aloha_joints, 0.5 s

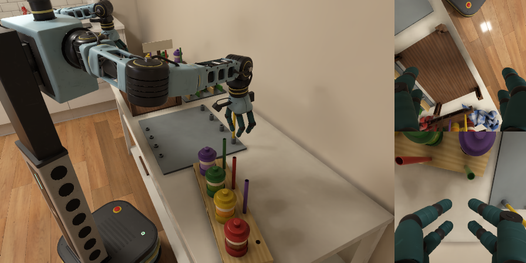R joints 93 102 -102 102 85 -77 -67, 359 -548 206, 8 -4 -100, 39 92 -1, 21, tips 18 -19 131, 19 19 131, -19 19 131, -19 -19 131. L joints 84 65 -76 125 -90 98 -172, 395 233 297, 4 3 -100, -62 78 0, 112, tips 19 66 131, 19 -66 131, -19 -66 131, -19 66 131. Torso joints 753. Base. Camera -285 -974 707, 60 58 -55, 68 -73 -5
[1.464, 1.138, -1.333, 2.187, -1.575, 1.718, -3.002, 1.00, 0.019, 0.066, 0.131, 0.019, -0.066, 0.131, -0.019, -0.066, 0.131, -0.019, 0.066, 0.131, 1.621, 1.781, -1.780, 1.775, 1.489, -1.339, -1.169, 0.19, 0.018, -0.019, 0.131, 0.019, 0.019, 0.131, -0.019, 0.019, 0.131, -0.019, -0.019, 0.131, 0.753, 0.000, 0.000, 0.000]

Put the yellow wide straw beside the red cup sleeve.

[1.464, 1.140, -1.333, 2.189, -1.574, 1.718, -3.002, 1.00, 0.019, 0.066, 0.131, 0.019, -0.066, 0.131, -0.019, -0.066, 0.131, -0.019, 0.066, 0.131, 1.585, 1.396, -1.747, 1.653, 1.484, -1.308, -0.901, 0.19, 0.018, -0.019, 0.131, 0.019, 0.018, 0.131, -0.019, 0.019, 0.131, -0.019, -0.018, 0.131, 0.753, 0.000, 0.000, 0.000]
